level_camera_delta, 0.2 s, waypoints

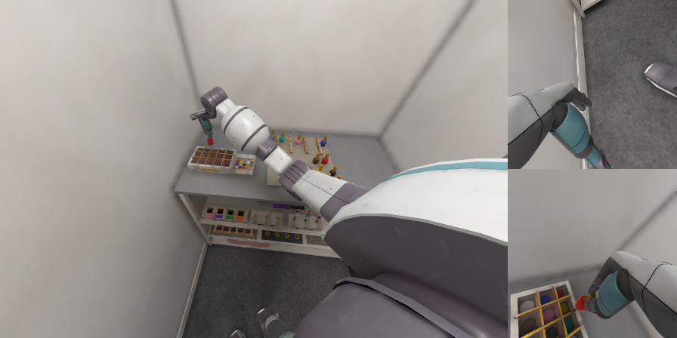R -237 539 724, -1 100 2, -57 -2 82, 2, tips 21 42 153, 24 72 155, 9 55 79. L -334 1268 -234, 4 84 -54, 37 -51 -78, 119, tips 22 14 152, 30 -130 154, 6 -130 154. Base. Head -32 49. Camera 1540, 0 75 66, 100 0 0

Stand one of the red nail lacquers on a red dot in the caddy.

R456509491500496501499t503513497i502488496m500500500 L500500500i500500500m500500500 B500500500 E500500
